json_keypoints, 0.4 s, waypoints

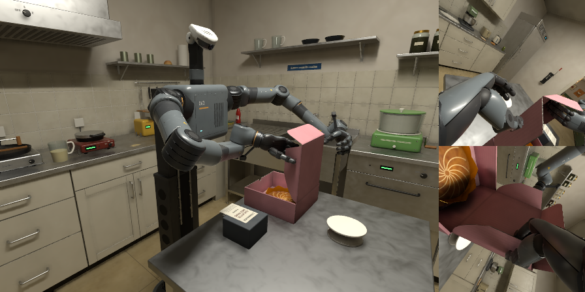R 491 11 244, 88 -33 -34, 35 94 0, 0, tips 17 39 123, 24 53 124, 6 52 125, -13 52 120. L 568 286 256, -41 -88 -25, -91 41 4, 48, tips 17 -15 123, 26 -79 125, 6 -79 124, -15 -79 121. Base. Camera 727 -779 512, -56 78 -26, 81 58 -1
{"right": {"points": [384.6, 50.0, 284.5, 487.2, 1.5, 244.1, 494.1, 20.3, 244.1], "thumb": [17.2, 39.1, 123.3], "index": [24.1, 53.2, 123.7], "middle": [5.6, 51.8, 124.5], "ring": [-13.0, 52.1, 119.9]}, "left": {"points": [617.2, 390.9, 285.2, 536.9, 299.7, 257.1, 598.7, 271.5, 254.2], "thumb": [17.1, -14.6, 123.4], "index": [26.5, -79.0, 124.7], "middle": [5.6, -79.2, 124.3], "ring": [-15.5, -79.3, 121.2]}, "base": [0.0, 0.0, 0.000]}

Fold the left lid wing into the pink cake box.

{"right": {"points": [383.6, 50.1, 285.4, 486.2, 1.7, 245.0, 493.1, 20.4, 245.1], "thumb": [19.4, 55.9, 117.2], "index": [24.0, 49.6, 122.8], "middle": [5.6, 41.8, 118.9], "ring": [-13.0, 48.7, 118.4]}, "left": {"points": [611.7, 385.8, 286.1, 531.8, 294.4, 257.5, 593.4, 266.4, 255.1], "thumb": [17.3, -15.5, 123.4], "index": [26.3, -79.0, 124.7], "ring": [-15.8, -79.3, 120.5]}, "base": [0.0, 0.0, -0.001]}
